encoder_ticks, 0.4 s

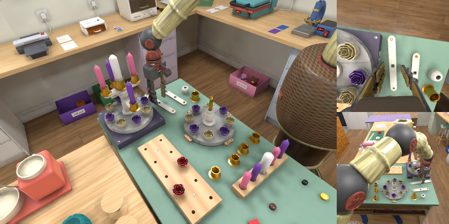R joints -12 51 20 62 0 46 40, 751 155 51, 0 1 -100, -47 -88 -1, 49. Torso joints 276. Camera 468 812 639, 25 -67 -70, -96 -28 -7
1912,2623,2274,2758,2053,2576,2500,49,276

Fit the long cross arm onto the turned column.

1911,2646,2277,2745,2052,2566,2501,17,276
